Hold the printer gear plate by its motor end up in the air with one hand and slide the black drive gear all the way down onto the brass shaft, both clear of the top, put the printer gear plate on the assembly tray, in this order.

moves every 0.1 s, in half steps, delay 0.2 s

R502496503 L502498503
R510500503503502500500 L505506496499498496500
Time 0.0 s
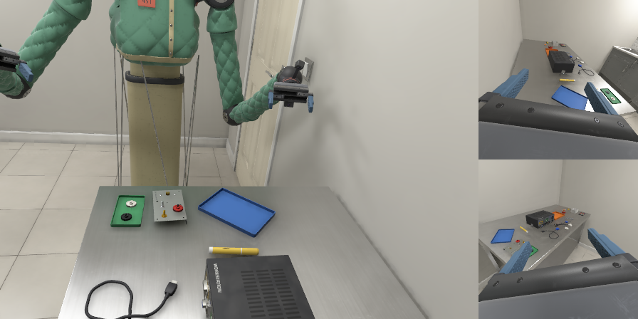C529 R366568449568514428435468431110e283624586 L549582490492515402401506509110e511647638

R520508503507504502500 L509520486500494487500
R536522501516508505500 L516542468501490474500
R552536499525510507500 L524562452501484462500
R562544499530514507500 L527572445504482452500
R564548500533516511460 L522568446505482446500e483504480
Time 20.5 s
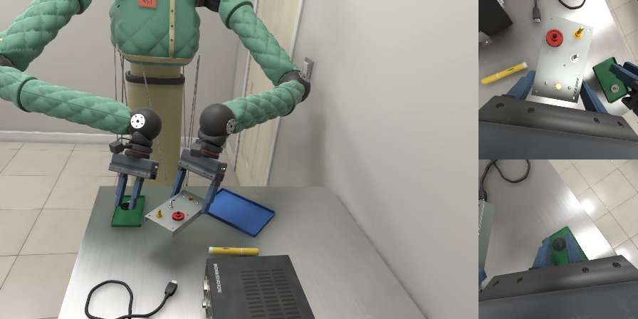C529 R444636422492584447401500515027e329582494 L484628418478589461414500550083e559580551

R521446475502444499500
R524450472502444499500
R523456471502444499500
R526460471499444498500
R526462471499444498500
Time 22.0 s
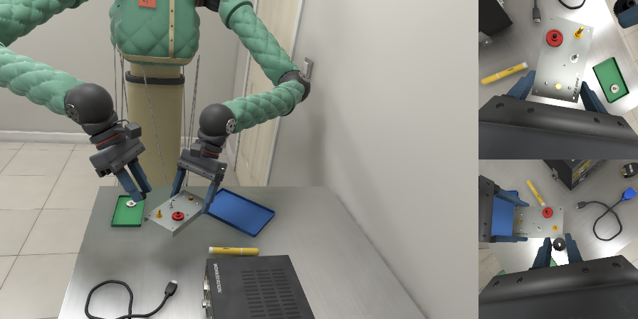C529 R462612401552585491481501402027e330557482 L484628418478589461414500550083e559580551

R510498500500468500500
R504498502500478500500
R502496503500488500500
R501496504498492501500
hold
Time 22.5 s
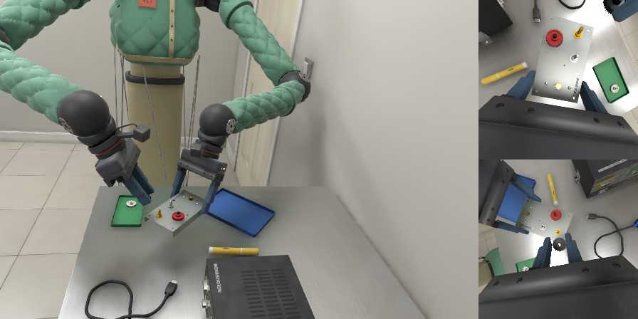C529 R464612401553584505507502400027e337557481 L484628418478589461414500550083e559580551

R498498501500498500500
hold
R501496502
hold
L500494503
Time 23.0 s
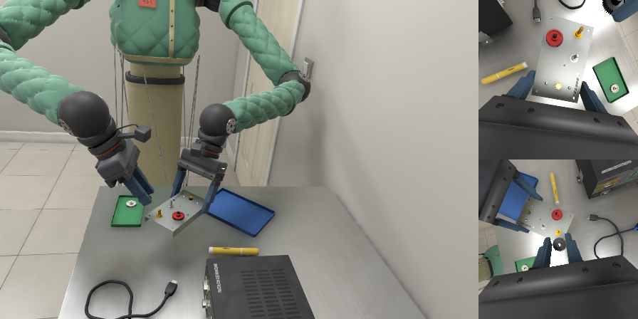C529 R465612401553585507510502400027e339557480 L484628418478589461413500550083e559580551

hold
R508500504
R519504506
R530510507499500498500
R534512509
R529518509497500500500
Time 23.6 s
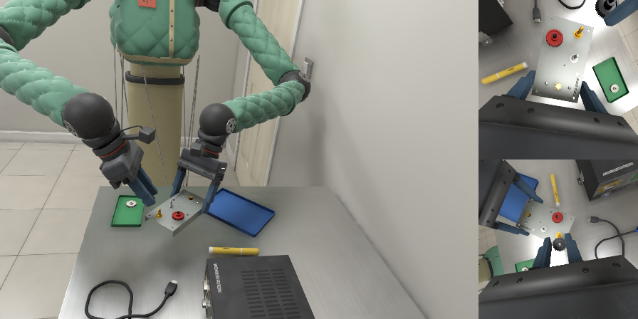C529 R468614401553584506510502400027e341558480 L484628418478589461414500550083e559580551

R516518505497500500500
R506516505
R500508503
R498504501
R498502501
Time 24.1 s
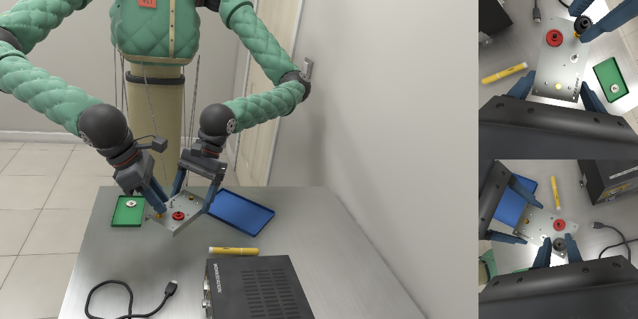C529 R472618402554584505510500400027e344560481 L484628418478589461414500550083e559580551

R500500503
hold
R500498503
hold
hold
R500498503
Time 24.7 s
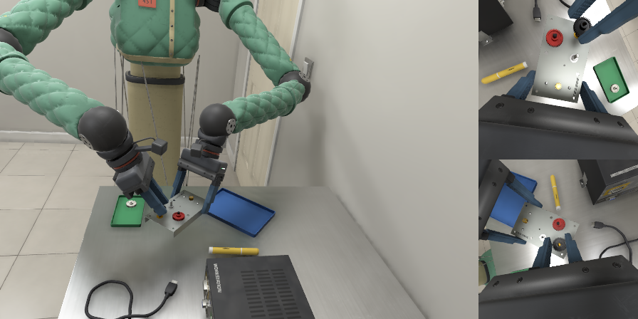C529 R472619402554584505510500400027e345561481 L484628418478590461413500550083e559580551

R500500503
R500504503
R500506503
R500508503
R500508503
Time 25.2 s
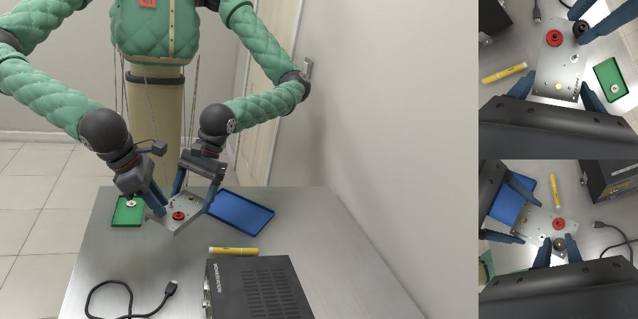C529 R472621402554584505510500400027e345562481 L484628418478589461413500550083e559580551

R500508503
R500504503
R500502503
hold
hold
